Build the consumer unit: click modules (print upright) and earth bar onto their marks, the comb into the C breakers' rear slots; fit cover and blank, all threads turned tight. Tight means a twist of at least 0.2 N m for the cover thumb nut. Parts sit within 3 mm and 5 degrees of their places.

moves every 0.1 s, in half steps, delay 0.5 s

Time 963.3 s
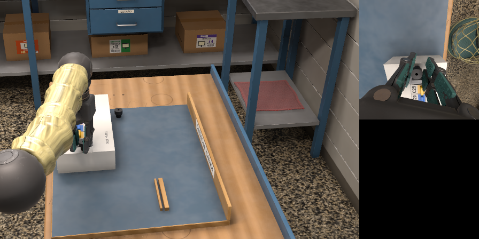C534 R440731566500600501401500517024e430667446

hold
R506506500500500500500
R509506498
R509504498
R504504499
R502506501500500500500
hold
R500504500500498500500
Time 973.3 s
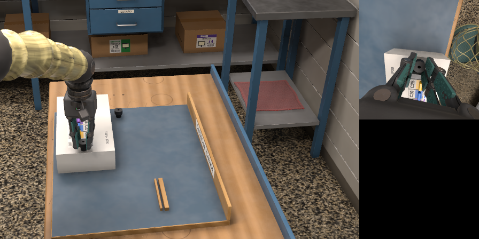C534 R440732571500600501400500504022e414612471

R497500497496536499500e430426613
R497500497496536499500e433440609
R497498497496536499500e438452602
R497498497496540499500e438460607
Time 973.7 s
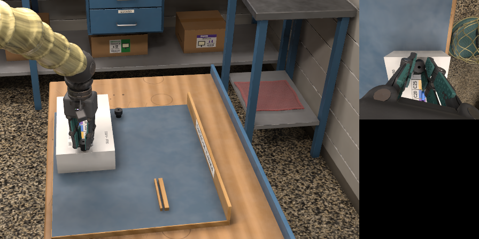C534 R440732571499600501403499523022e405597485

R497498497496546499500e434466614
R497498497498536499500e447478591
hold
hold
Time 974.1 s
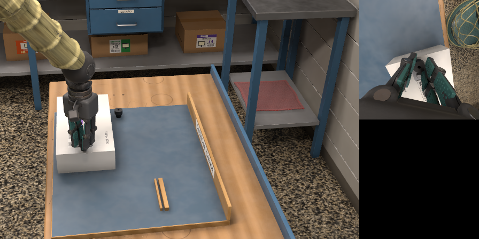C534 R441732571500600501411499546022e392585506

R501500498500500500500
hold
hold
hold
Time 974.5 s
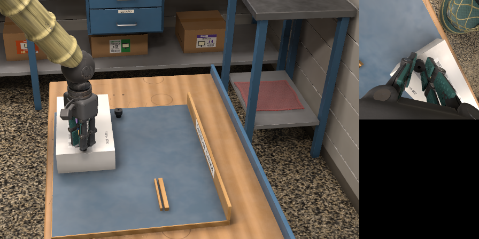C534 R441732571500600501425499566022e382580522

hold
R499498498498476499513e495498509
R499498498498452499500e492498514
R499498498498430499500
R498500499498414499500
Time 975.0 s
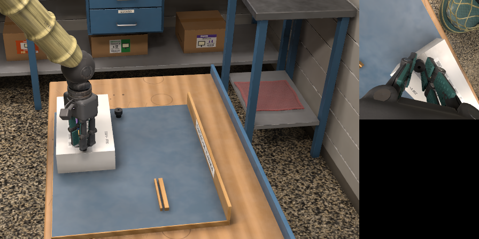C534 R441732571500600501425499566022e382580522

R500500500499404502500
R500500500499398502500
R499500502500396500500e547526420
R498500501500396500500
